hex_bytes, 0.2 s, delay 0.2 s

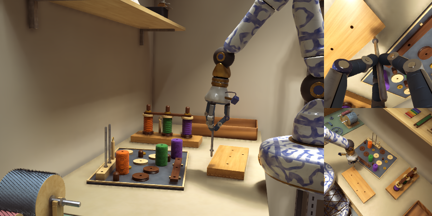R 191 235 1164, -10 99 1, -100 -10 0, 3, tips 0 -9 146, 9 5 146, -8 5 146. Base. Camera 1189, 0 14 99, 100 -2 0

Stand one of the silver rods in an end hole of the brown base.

7CE72581680980180DFFD800800800800800800800800800800800800
